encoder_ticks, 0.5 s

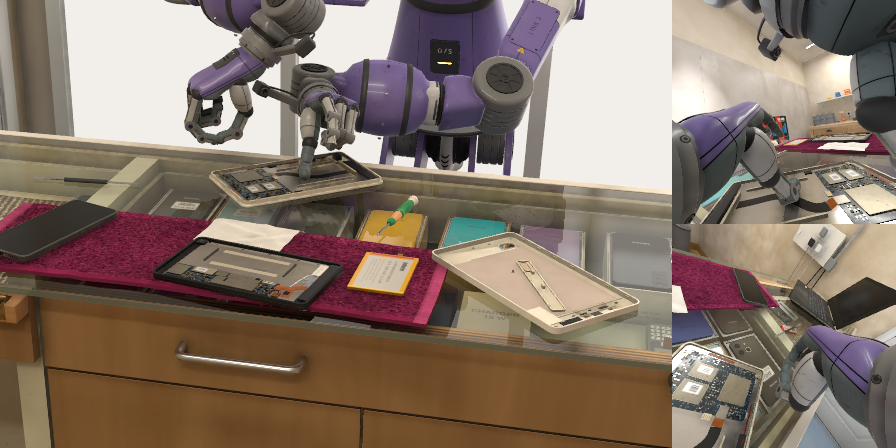R joints 116 43 -90 97 51 -106 111, 577 -263 38, 4 -6 -100, 47 -88 7, 0, tips 18 40 106, 20 51 108, 7 44 67, -10 41 60. L joints 83 -9 -79 75 144 102 -71, 609 -108 45, 82 7 -57, -46 -53 -71, 48, tips 13 -3 120, 15 -89 124, 6 -43 74, -10 -40 66. Torso joints 421. Camera 1964 187 538, -90 -18 -39, -20 98 2
3365,2536,1023,3151,2631,845,3307,0,18,40,106,20,51,108,7,44,67,-10,41,60,2988,1942,1144,2901,3684,3203,1241,48,13,-3,120,15,-89,124,6,-43,74,-10,-40,66,421

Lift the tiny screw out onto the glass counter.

3410,2522,1032,3136,2662,817,3283,0,18,42,105,20,48,106,7,44,67,-10,41,60,2985,1942,1140,2895,3684,3201,1243,58,9,7,118,15,-89,124,6,-43,74,-10,-40,65,422
